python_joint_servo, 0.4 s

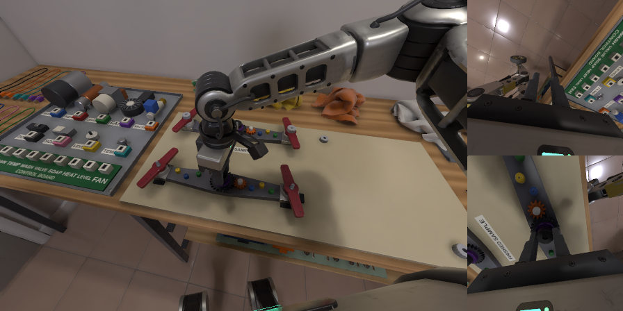R joints 99 19 -107 108 -86 74 25, 368 -27 905, 0 0 -100, -89 46 0, 30. L joints 98 96 -83 119 -83 104 -73, 300 430 1014, 0 0 -100, 100 -10 0, 24. Torso joints 396. Base. Head -10 49. Camera 116 -13 1266, 64 -11 -76, -17 -99 0
right.servo_j([1.733, 0.339, -1.868, 1.891, -1.496, 1.293, 0.431])
right.gripper.move(0.030)
left.servo_j([1.719, 1.682, -1.447, 2.070, -1.453, 1.817, -1.269])
left.gripper.move(0.024)
torso.move(0.396)
base.move(0.000, 0.000, 0.000)
head.move(-0.170, 0.862)

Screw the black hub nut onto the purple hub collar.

right.servo_j([1.741, 0.333, -1.890, 1.891, -1.497, 1.270, 1.348])
right.gripper.move(0.024)
left.servo_j([1.714, 1.684, -1.453, 2.072, -1.458, 1.808, -1.270])
torso.move(0.399)
head.move(-0.168, 0.862)
